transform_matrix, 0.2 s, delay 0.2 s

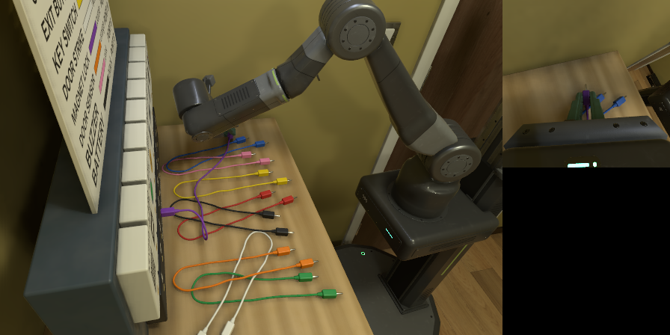R 536 -287 32, -50 -39 -78, -85 38 36, 13. Camera 746 486 643, -26 -69 -68, -96 29 7
matrix: -0.153 -0.854 -0.497 0.536 -0.842 0.376 -0.387 -0.287 0.518 0.359 -0.777 0.032; gripper: 0.013

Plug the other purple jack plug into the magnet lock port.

matrix: 0.123 -0.955 -0.268 0.564 -0.837 0.045 -0.545 -0.252 0.533 0.292 -0.794 0.081; gripper: 0.000
